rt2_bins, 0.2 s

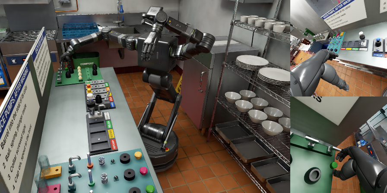R 278 -768 955, 0 1 -100, 50 -87 0, 35, tips 15 22 125, 24 72 125, 6 72 125, -10 40 66, -22 39 59. L 437 165 1275, 0 0 -100, -100 0 0, 96, tips 15 12 123, 21 -106 124, 4 -106 125, -13 -107 122, -28 -104 102. Base. Camera 1510 761 1705, -75 -43 -50, -50 86 2

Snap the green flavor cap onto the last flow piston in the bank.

0 128 127 124 128 128 128 163 128 128 128 128 128 128 128 128 128 128 128 128 128 128 128 128 128 128 128 128 128 0 128 128 128 128 128 128 128 128 128 128 128 128 128 128 128 128 128 128
